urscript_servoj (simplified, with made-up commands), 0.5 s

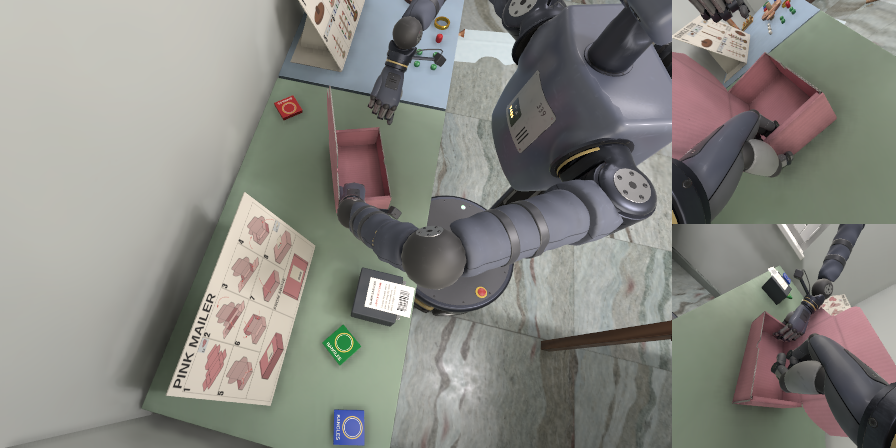R joints 39 79 -58 136 79 -40 -26, 373 -188 151, 21 6 -98, 26 96 11, 0, tips 35 64 102, 20 42 63, 5 41 64, -10 38 58, -22 37 55. L joints 97 18 -141 92 -17 18 91, 457 29 28, 0 0 -100, 11 99 0, 4, tips 15 -41 123, 21 -61 125, 5 -60 124, -12 -58 121, -27 -59 110. Torso joints 689. Base. Camera 546 470 973, -3 -38 -92, -100 6 1
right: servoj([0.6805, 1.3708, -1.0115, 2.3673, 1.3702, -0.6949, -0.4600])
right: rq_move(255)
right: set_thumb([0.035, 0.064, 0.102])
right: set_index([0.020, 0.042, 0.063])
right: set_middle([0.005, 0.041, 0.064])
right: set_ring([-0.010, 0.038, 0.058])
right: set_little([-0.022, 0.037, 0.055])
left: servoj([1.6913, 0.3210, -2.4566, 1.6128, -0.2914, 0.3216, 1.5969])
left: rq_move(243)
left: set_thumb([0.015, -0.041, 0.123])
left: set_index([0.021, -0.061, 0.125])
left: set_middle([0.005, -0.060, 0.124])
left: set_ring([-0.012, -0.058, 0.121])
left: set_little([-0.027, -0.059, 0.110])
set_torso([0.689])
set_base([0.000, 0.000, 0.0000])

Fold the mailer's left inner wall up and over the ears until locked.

right: servoj([0.6642, 1.5651, -0.9795, 2.3345, 1.4411, -0.6632, -0.2342])
right: set_thumb([0.035, 0.065, 0.102])
left: servoj([1.6947, 0.3762, -2.4686, 1.6222, -0.2909, 0.3472, 1.5526])
left: rq_move(229)
left: set_thumb([0.015, -0.038, 0.123])
left: set_index([0.021, -0.065, 0.125])
left: set_middle([0.005, -0.063, 0.124])
left: set_ring([-0.012, -0.061, 0.121])
left: set_little([-0.027, -0.062, 0.110])
set_torso([0.691])
set_base([0.000, 0.000, 0.0001])
